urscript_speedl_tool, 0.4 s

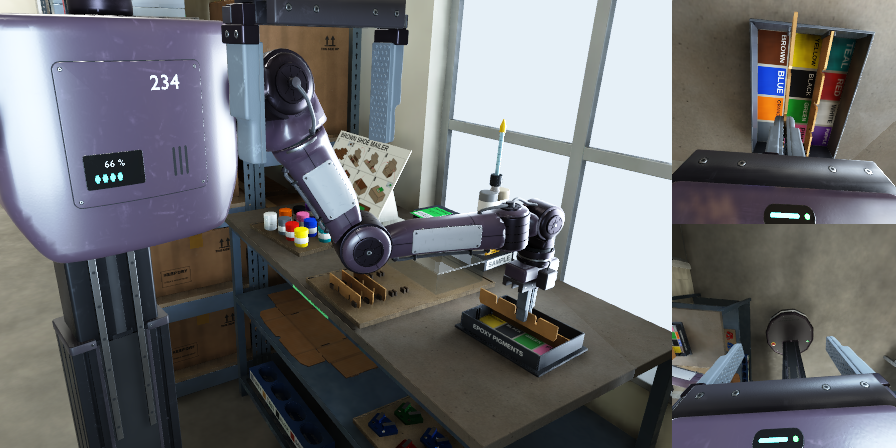R -8 67 370, 0 100 0, -76 0 -65, 110. L 394 531 915, -1 100 0, 83 0 56, 2. Base. Camera 608, 1 35 94, 100 -1 0

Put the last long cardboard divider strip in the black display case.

speedl(in_tool([0.000, 0.000, 0.000, 0.00, 0.00, 0.00]), a=5) # right
rq_move(0) # right
speedl(in_tool([0.000, 0.000, 0.032, 0.00, 0.00, 0.00]), a=5) # left
rq_move(255) # left
set_base([0.000, 0.000, 0.000])
